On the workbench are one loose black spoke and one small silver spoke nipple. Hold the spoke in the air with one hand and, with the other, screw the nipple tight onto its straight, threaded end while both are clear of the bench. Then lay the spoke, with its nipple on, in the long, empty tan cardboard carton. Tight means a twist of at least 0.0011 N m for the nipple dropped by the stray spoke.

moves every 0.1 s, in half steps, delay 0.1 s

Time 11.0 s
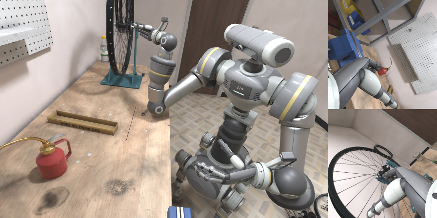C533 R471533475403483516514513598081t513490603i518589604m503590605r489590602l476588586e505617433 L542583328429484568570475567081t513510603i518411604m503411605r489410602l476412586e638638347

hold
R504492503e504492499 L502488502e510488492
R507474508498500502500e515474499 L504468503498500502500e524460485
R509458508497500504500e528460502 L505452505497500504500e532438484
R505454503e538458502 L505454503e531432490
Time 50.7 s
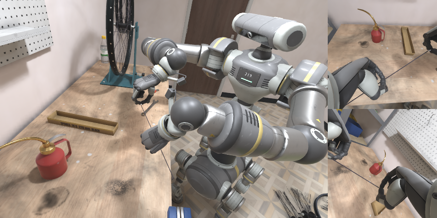C533 R489583379483598496414483452000t515531590i517543592m506537555r492535549l482535544e490554467 L506593348519575564586456527000t514467590i516457591m506463557r492466551l482466547e595566327

hold
hold
R500498500
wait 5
Rt502504498
hold
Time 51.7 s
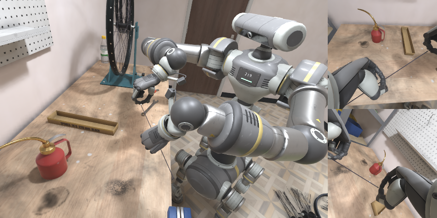C533 R489583379483598496414483452000t515531590i517543592m506537555r492535549l482535544e490554468 L506593348519575564586456527000t514467590i516457591m506463557r492466551l482466547e595566327

hold
R498500498
hold
hold
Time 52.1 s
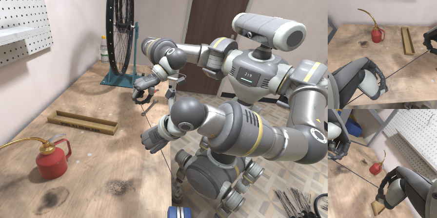C533 R489583379483598496414483452000t516531591i517543591m506537555r492535549l482535544e490554467 L506593348519575564586456527000t514467590i516457591m506463557r492466551l482466547e595566327

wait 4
R500500502
R499500504
R499500504494498501500
R499500504489494502500
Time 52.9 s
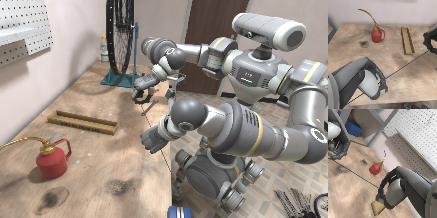C533 R489583379483598495414483452000t516531591i517543591m506537555r492535549l482535544e490554468 L506593348519575564586456527000t514467590i516457591m506463557r492466551l482466547e595566327

R499500504485492505500
R500500502480490508500
R500502502478488508500
R500500502478488508500
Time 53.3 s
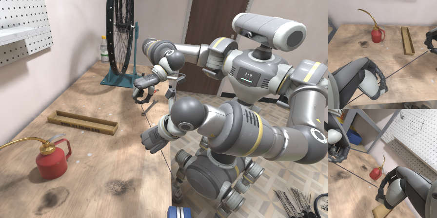C533 R488583379480596481419473449000t516531591i517543591m506537555r492535549l482535544e490556474 L506593348519575564586456527000t514467590i516457591m506463557r492466551l482466547e595566327

R500500502480490508500
R502500500482492506500
R500502500487494503500
R500502500493496503500
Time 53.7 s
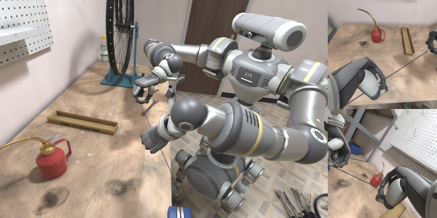C533 R488583379477591466424461448000t516531591i517543591m506537554r492535549l482535544e491559482 L506593348519575564586456527000t514467590i516457591m506463557r492466551l482466547e595566327

hold
R500500500498500500500
hold
hold
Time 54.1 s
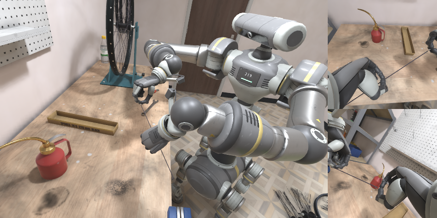C533 R488583379477590463425460448000t516531591i517543591m506537554r492535549l482535544e492560484 L506593348519575564586456527000t514467590i516457591m506463557r492466551l482466547e595566327

hold
hold
R500500498
hold
R500500498
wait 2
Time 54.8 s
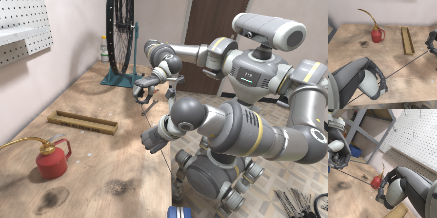C533 R488583379477590463425460448000t516531591i517543591m506537555r492535549l482535544e492560484 L506593348519575564586456527000t514467590i516457591m506463557r492466551l482466547e595566327

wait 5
R500502498
R502502498
hold
hold
hold
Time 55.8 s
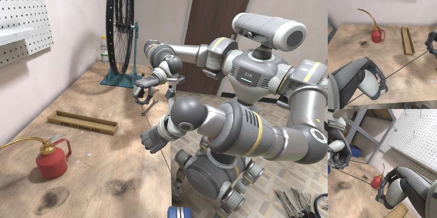C533 R489583379477590463425460448000t516531591i517543591m506537554r492535549l482535544e492560483 L506593348519575564586456527000t514467590i516457591m506463557r492466551l482466547e595566327

hold
hold
hold
R498500500
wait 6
R502500498
Lt502498499
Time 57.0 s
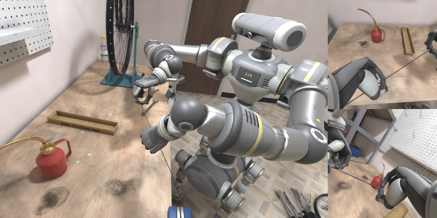C533 R488583379477590463424460448000t516531591i517543591m506537555r492535549l482535544e492560483 L506593348519575564586456527000t514467590i516457591m506463557r492466551l482466547e595566327

hold
hold
hold
hold
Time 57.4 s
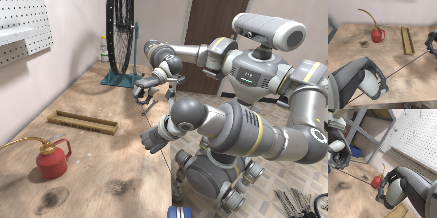C533 R489583378477590463425460448000t516531590i517543591m506537555r492535549l482535544e492560483 L506593348519575564586456527000t515467590i516457591m506463557r492466551l482466547e595566327

hold
hold
hold
hold
R500500502
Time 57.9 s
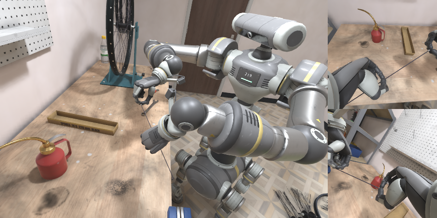C533 R489583378477590463425460448000t516531590i517543591m506537555r492535549l482535544e492560483 L506593348519575564586456527000t515467590i516457591m506463557r492466551l482466547e595566327

hold
Rt500504498i500496497
hold
hold
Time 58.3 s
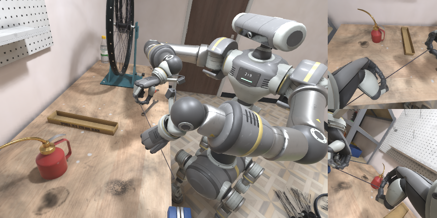C533 R489583379477590463425460448000t516531591i516543591m506537555r492535549l482535544e492560483 L506593348519575564586456527000t515467590i516457591m506463557r492466551l482466547e595566327

R498500498 Lt499498499
R496500497
hold
hold
